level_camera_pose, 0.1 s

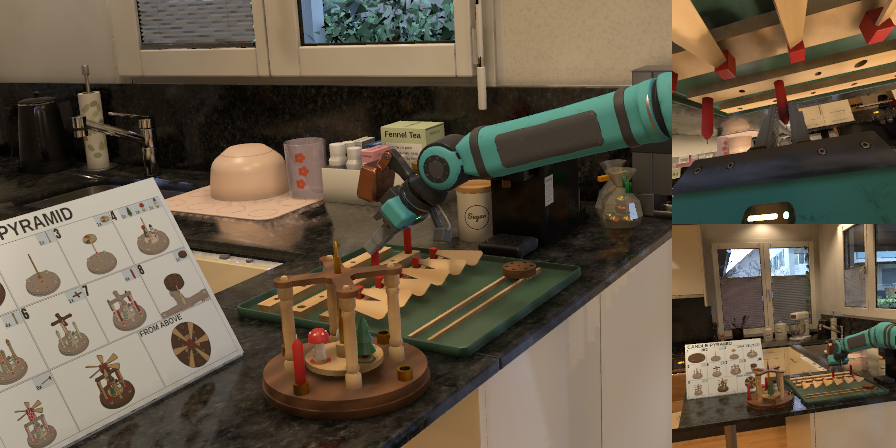R 33 493 1749, -58 71 41, -58 0 -82, 15. Camera 1469, -2 25 97, 100 8 0
R508623687442571541442500418015

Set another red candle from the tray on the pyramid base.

R508623687442571541442500419010
